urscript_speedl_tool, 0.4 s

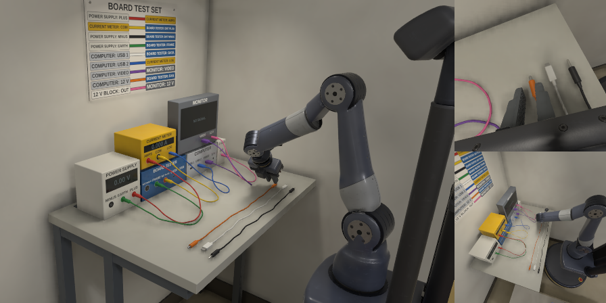R 195 533 1304, 38 76 54, 82 0 -57, 17. Base. Camera 569, 2 32 95, 100 -6 0

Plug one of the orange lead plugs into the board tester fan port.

speedl(in_tool([-0.019, 0.004, 0.042, 0.03, -0.01, -0.04]), a=5)
rq_move(215)
set_base([0.000, 0.000, 0.000])
